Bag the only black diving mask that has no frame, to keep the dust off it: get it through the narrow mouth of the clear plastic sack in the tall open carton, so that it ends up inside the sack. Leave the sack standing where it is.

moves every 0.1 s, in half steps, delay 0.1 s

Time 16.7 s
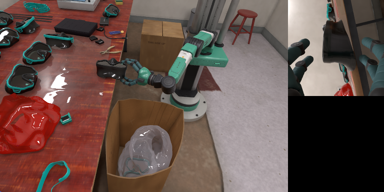C543 R487647454411504545495598480092t519446647i518554647m482554647r482446647e580624488

hold
Rt500508500i500495500m500494500r500505500
Rt500514500i500489500m500488500r500511500
Ri500489500m500488500r500511500
Ri500489500m500488500r500511500
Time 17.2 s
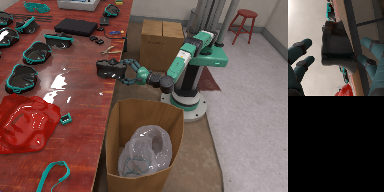C543 R486648454411504545495598480076t519456647i518547647m482546647r482453647e580624488

Ri500489500m500488500r500512500
Rt500502500i500488500m500488500r500512500
Rt500509500i500488500m500488500r500512500
Rt500512500i500488500m500502500r500512500
Rt500512500i500487500r500500499
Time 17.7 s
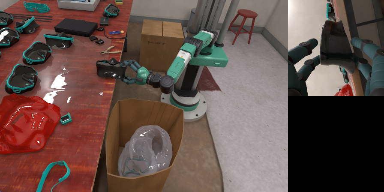C543 R486648454411504545495598480050t519465647i518531647m482531647r482468647e580624488

Rt500512500i500488500r500496500
Rt500512500i500500499
Rt500505498i500490496m500488498r500513498
Rt500508496i500478491m500478495r500524494
Rt500511494i500468487m500472492r500530490
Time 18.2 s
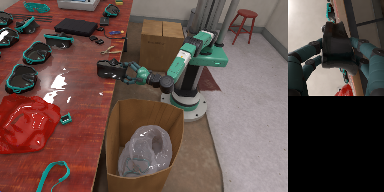C543 R486648454411504545495598480035t519476647i518527647m482531646r482473646e580624488

Rt500514495i500471489m500478494r500525491
R500500500502500500500i500473490m500482495r500526491
hold
hold
hold
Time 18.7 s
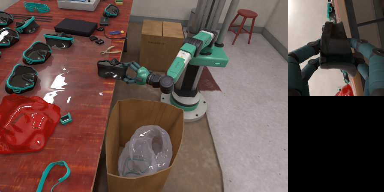C543 R486647454411503545494598481032t519476645i518525646m482526645r482473646e580624488

R506480499
R512458499498500498500
R526438496489498498500
R539440491481496496500t500511496i500473490m500487496r500522492
R557448481464494496500t500508497m500492498
R570458476449494493500i500480492m500494499
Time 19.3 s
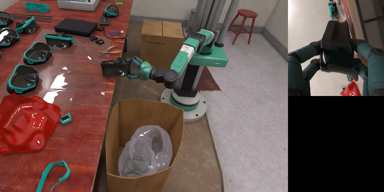C543 R492637453410508543495596472013t519483643i518513643m482518643r482482644e586611490

R574468473441496491500i500495499m500492498
R571474471436498490500i500503502m500490497r500513495
R560482474437504492500i500503502
R548486477439510492500i500498500m500496499r500508497
R536494477440514489500t500501500i500495498m500499500
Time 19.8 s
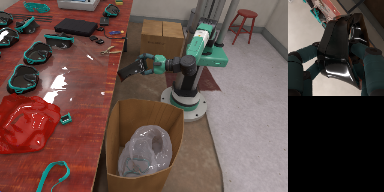C543 R508631446411531532500571430005t519488642i518509642m482512641r482489642e596596494

R528500479440518489500i500494498
R522504481440520489500i500495498
R520506481442522489500i500496499m500498500
R520504481442520489500
R521506483442520489500
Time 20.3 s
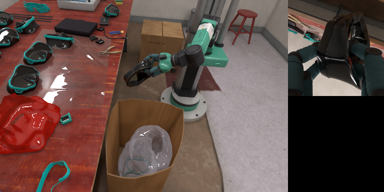C543 R515632441419553524491530405004t519488642i518508642m482514642r482489642e597594495

R521506483440522489500m500497499
R519508483442524489500
R517510484444524488500i500497499
R515512484445526486500
R514516482447530483500r500508496
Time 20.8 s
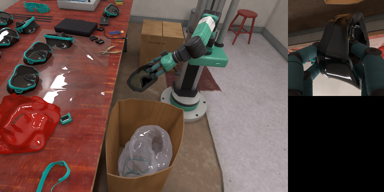C543 R519635436428568509473484405004t519488642i518508642m482514642r482489642e597588499

R510520481449534483500m500497499
R506520482451536483500
R505522485454538480500
R505524485454538478500
R503526485456538479500i500498500
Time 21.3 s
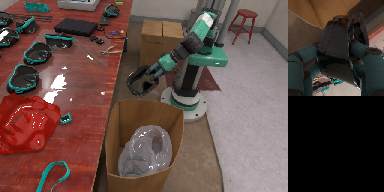C543 R522640432440580498443456430004t519488642i518508642m482514642r482489642e594589500

R503526485456538479500
R502526483456538477500
R504528483456540477500i500497499
R503528485458542477500
R505530485462542476500
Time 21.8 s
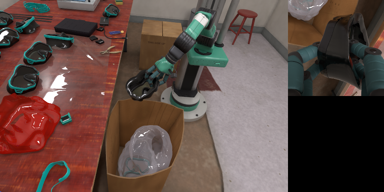C543 R523647427453587485418450472004t519488642i518508642m482514642r482489642e590589502

R505530485463542474500
R503532485465544473500
R503534485467544473500
R503534485469544472500
R503530487471542472500i500498499
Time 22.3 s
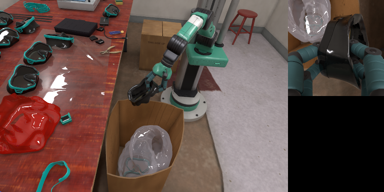C543 R524655423465590474407469517004t519488642i518508642m482514642r482489642e587591503

R502524489477534479500
R502518491482524484500t500504499i500494499m500493498r500511495
R503510495490512492500t500509498i500489497m500489497r500516494
Ri500488497
hold
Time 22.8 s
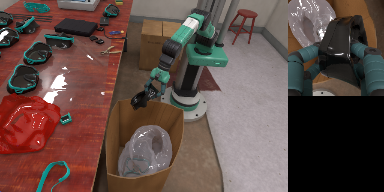C543 R525660421472590467410487541003t519490643i518509644m482511642r482489643e585591503

Rt500505498i500491497m500495499r500514494
Rt500502500i500495499m500499501r500510497
R507504494499500496500t500498501i500499500m500505502r500504499
R519514483495502489500t500496501i500501500m500506502r500501500
R536528467493502479500t500495501i500503501m500506502r500498501
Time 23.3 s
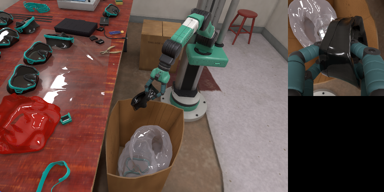C543 R526661420474590466410490542006t519488644i518510645m482517644r482489644e585592503

R549540454489502472500t500496501i500502500m500503501r500497501
R557546446488502466500t500497502i500507502m500499502r500494503
R563552443487502462500i500508502r500494503
R553542453489502468500r500495502
R531524472i500504500
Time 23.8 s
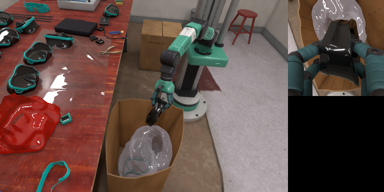C543 R540672407498591458412517543020t519483646i518519647m482518647r482482647e582603496

R510504491496500493500i500502500r500500499
R500498500r500502499
Ri500499500
Rm500499500
R500500500i500497499
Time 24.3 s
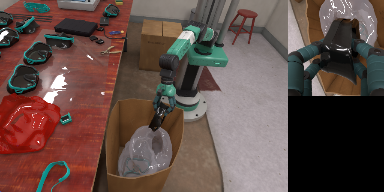C543 R541673406501590457412521543022t519483646i518521647m482518647r482482647e582605496

Ri500497499
Rt500501500i500496499m500496499r500503500
Rt500506498i500489497m500490497r500510497
Rt500511496i500483494m500483494r500517494
Rt500513495i500482493m500483493r500519492
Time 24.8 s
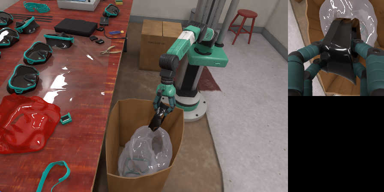C543 R541673406501590457412521543012t519486645i518514646m482512645r482485646e582605496

Rt500507498i500490497m500490497r500513495
Ri500493498m500496499r500510496
Rt500503499m500497500
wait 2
R514512491497496495500
R530526479495492487500
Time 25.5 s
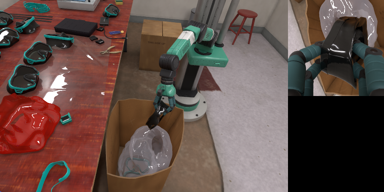C543 R542673406502590456412522542007t519489644i518512645m482509645r482487645e582605496

R540542470492490483500
R540548468492490483500
R529544473493494487500
R516538480494496491500
R505532485
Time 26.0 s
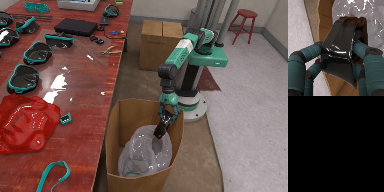C543 R550683399515586452413535535007t519489644i518512645m482509645r482487645e580614492

R499530488497500497500
R495530489
R494530491498502498500
R493532489
R493532489498504500500r500511496
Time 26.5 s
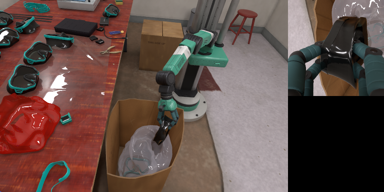C543 R549691396516585450414537535007t519489644i518512645m482509645r482487645e579622490

R492532492498506498500
R490530492498508498500
R488530494500508498500
R488530494500510498500
R487528497501514496500
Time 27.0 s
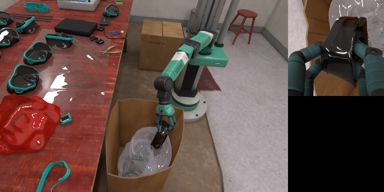C543 R547699394514585449417538540007t519489644i518513645m482509645r482488645e578629488

R485530499501516496500
R486528501501516496500
R488524503502514498500
R492514502
R498506500500504500500
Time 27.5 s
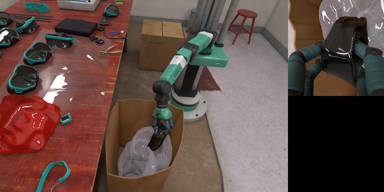C543 R544705394511585448423540549007t519489644i518513645m482509645r482488645e577633488

Rt500504499i500493498r500512495
R500498500
hold
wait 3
R507496503499498496500
R513494503498494492500
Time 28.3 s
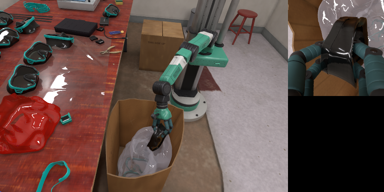C543 R544705394512585448423541549007t519489645i518513645m482509645r482488645e577632488

R519490502497492488500
R519490502497490486500
R519490502497490486500
R517492502495492489500
hold
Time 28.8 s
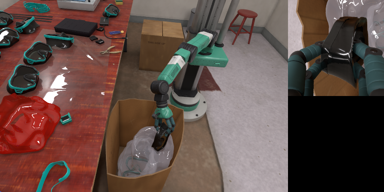C543 R549703395524581447424550543007t519489645i518513645m482510645r482488645e575634489

hold
hold
hold
hold
hold
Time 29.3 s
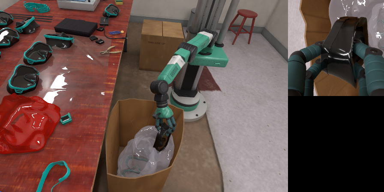C543 R549703395525581447425551542007t519489645i518513645m482510645r482488645e575634489

R500508498500500498500
R500518498501502496500
R498524498
R493520497500504500500
R488516501501508504500
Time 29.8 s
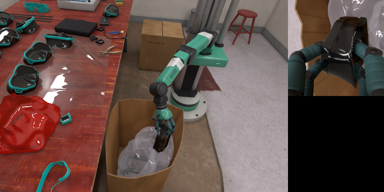C543 R549706395525581447426552543007t519489645i518513645m482510645r482488645e575639489

R484512504501510506500
R483508506502510508500
R485508506502508508500
R491504504
hold
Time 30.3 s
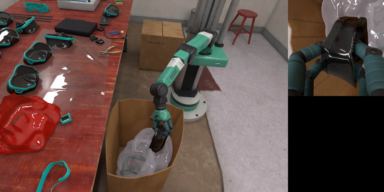C543 R545709396518582446427548549007t519490645i518513645m482510645r482488645e575635489

R498498500
hold
hold
hold
Rt500504498i500493498m500496499r500512494
hold
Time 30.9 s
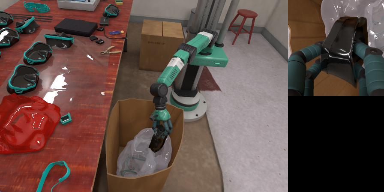C543 R545709396518582446427547549007t519490645i518513645m482510645r482488645e575635489

R502494502498496502500
R503484503495490503500
R505472505491482504500
R506466509489474507500
R509462510487470507500
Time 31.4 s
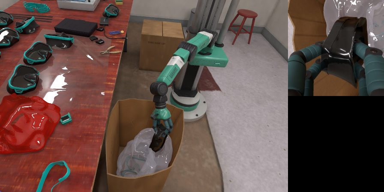C543 R546706396520581444422548541007t519490644i518513645m482510645r482488645e574631490

R507464511487468507500
R502472510487468507500
R498480511488470509500
R498486509489476507500
R497488507491482504500
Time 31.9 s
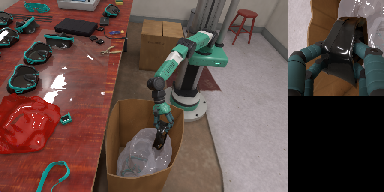C543 R547699399529577443412545515007t519490644i518513645m482510645r482488645e572629493

R499494504495490503500
hold
hold
hold
hold
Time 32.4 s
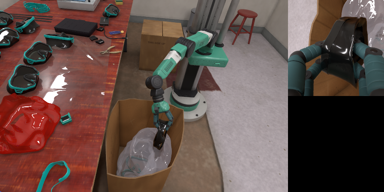C543 R547698399531575442410543508007t519490644i518513645m482510645r482488645e571629493

hold
hold
R499510494499498496500
R498520490500496492500
R497530488500496490500
R499530488498498492500
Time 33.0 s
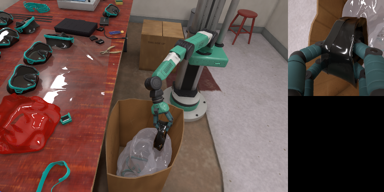C543 R547700398535574443412546506007t519490644i518513645m482510645r482488645e570639492

R499530488
R500528492500502498500e500596498
R501520496e502566500
R500510500
hold
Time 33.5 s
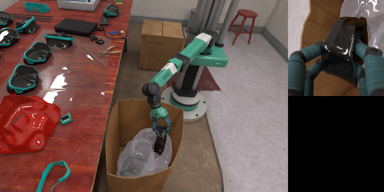C543 R547706396536573442413549507007t519490644i518513645m482510645r482488645e570656492

hold
hold
hold
hold
hold
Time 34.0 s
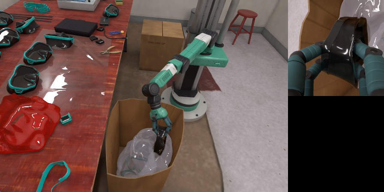C543 R547707396537573442413549507007t519490644i518513645m482510645r482488645e570657492

hold
hold
hold
hold
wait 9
R498504498502506500500e501448496
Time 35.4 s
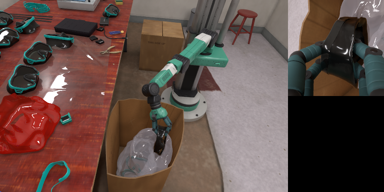C543 R547707396537573442413549507007t519490644i518513645m482510645r482488645e570657492

R497510505506514499500
R498516511510522498500
R497522513514528499500
R494526508514532499500i500492497m500493498r500513494
R492522502515532501500
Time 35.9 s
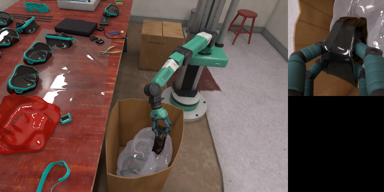C543 R546711398529576442416549523007t519490644i518513645m482510645r482488645e571638491

R492518500512528499500t500504499i500490497m500491497r500514493
R494514499508520500500t500503499i500493498m500494498r500512494
R496508501504510501500
R500502500502504502500m500495499
hold
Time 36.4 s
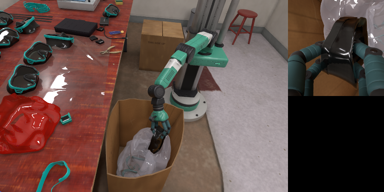C543 R544715398519581444422547541007t519490644i518513645m482510645r482488645e573636490

hold
hold
hold
hold
R506506499503502495500
R512514499504504491500
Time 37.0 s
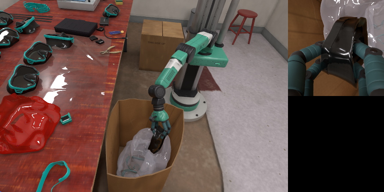C543 R544714398519581444422547541007t519490644i518513645m482510645r482488645e573637490

R508522500506508492500
R497522505510512500500
R487520507512516506500
R481516508510516508500
R481516508510514508500
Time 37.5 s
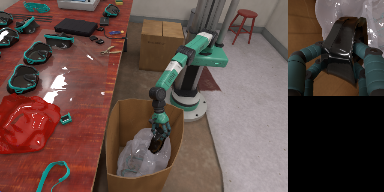C543 R544719399516584448427545551007t519490644i518513645m482510645r482488645e574639489

R483512506508512508500
R491508504506508507500
R495502503
hold
R500500500
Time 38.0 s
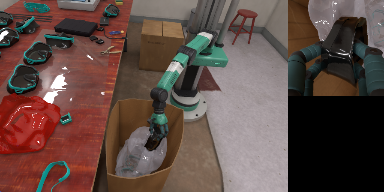C543 R541722400508587451429539558007t519490644i518513645m482510645r482488645e575639488

hold
hold
hold
R502500489496500499500
R503502477490500500500
R505504470486500501500
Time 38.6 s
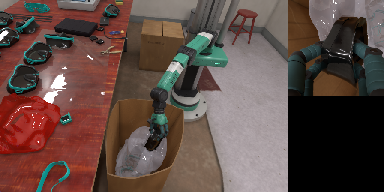C543 R541722399508586450429540557007t519490644i518513645m482510645r482488645e575640488

R505504468484502502500
R503504469486502501500
R503502467486500501500
R503502469486500501500
R504502472486500501500
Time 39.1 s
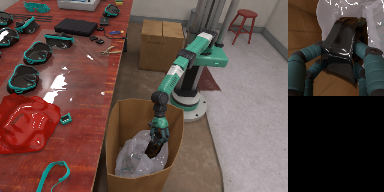C543 R542723391508580440429546553007t519490644i518513645m482510645r482488645e576646487

R502502483490500500500m500493497r500513494
Rt500505498i500491497m500491496r500515493
Rt500503499i500492498m500493497r500513494
Ri500493498m500496499r500512495
hold
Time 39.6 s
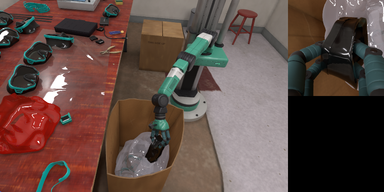C543 R543723388507576436429549550007t519490645i518513646m482510645r482488645e577648487

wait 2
R502488502498492502500
R503476505497484505500
R506464509497476505500
R507460513497474505500
R507458513495472505500
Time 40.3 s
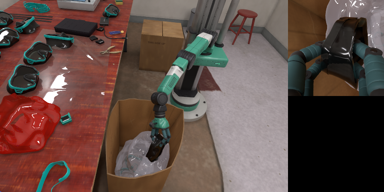C543 R544718389513576436422548541007t519490645i518513646m482510645r482488645e575644488

R506458517493472506500
R506460519493472504500
R505460521493472504500
R504460519493474504500
R505462521493478506500
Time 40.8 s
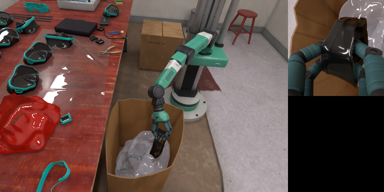C543 R545709393524573436413546519007t519490645i518513646m482510645r482488645e572637491

R505462521495484503500
R504466519497490503500
R503478512
hold
hold
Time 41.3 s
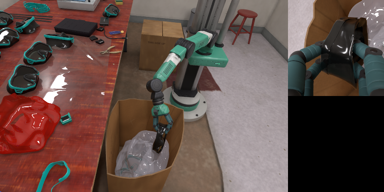C543 R546701397529571436411544509007t519490645i518513646m482510645r482488645e571629493

hold
hold
hold
hold
hold
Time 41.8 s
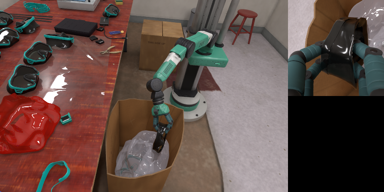C543 R546701397529571436411544509007t519490645i518513646m482510645r482488645e571629493

hold
hold
hold
hold
hold
